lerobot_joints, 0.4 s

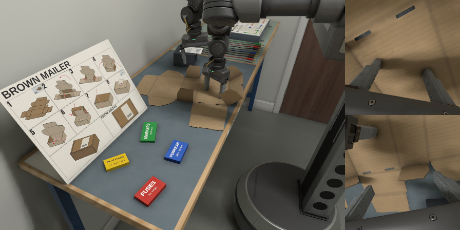R joints 95 -9 -126 53 -68 33 57, 581 -40 97, -16 -2 -99, 98 12 -16, 109. L joints 89 7 -119 96 -62 -4 55, 472 77 15, 0 0 -100, 84 -54 0, 77. Torso joints 812. Base. Camera 339 984 566, 27 -75 -60, -94 -33 -1
{"right_j1.pos": 95.5, "right_j2.pos": -8.9, "right_j3.pos": -125.6, "right_j4.pos": 53.4, "right_j5.pos": -68.2, "right_j6.pos": 33.4, "right_j7.pos": 57.3, "right_grip.pos": 99, "left_j1.pos": 88.5, "left_j2.pos": 6.9, "left_j3.pos": -118.7, "left_j4.pos": 95.6, "left_j5.pos": -61.6, "left_j6.pos": -4.2, "left_j7.pos": 55.2, "left_grip.pos": 70, "t1.pos": 812.4, "forward.pos": 0.0, "left.pos": 0.0, "turn_left.pos": 0.0}

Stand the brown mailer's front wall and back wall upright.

{"right_j1.pos": 88.7, "right_j2.pos": -13.1, "right_j3.pos": -131.3, "right_j4.pos": 42.3, "right_j5.pos": -65.5, "right_j6.pos": 36.2, "right_j7.pos": 53.5, "right_grip.pos": 99, "left_j1.pos": 87.3, "left_j2.pos": 6.7, "left_j3.pos": -119.3, "left_j4.pos": 94.2, "left_j5.pos": -60.8, "left_j6.pos": -4.4, "left_j7.pos": 54.2, "left_grip.pos": 71, "t1.pos": 812.1, "forward.pos": 0.1, "left.pos": 0.0, "turn_left.pos": 0.0}
